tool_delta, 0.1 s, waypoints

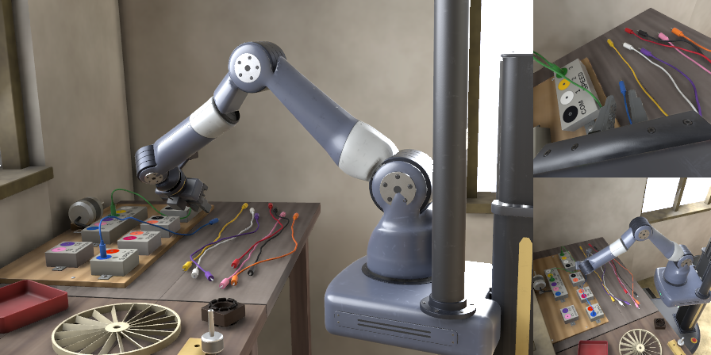R -178 400 1614, 38 62 69, 88 0 -48, 24. Base. Camera 458, -1 20 98, 100 4 0

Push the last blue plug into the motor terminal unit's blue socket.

R495501502500500499500 B501500501
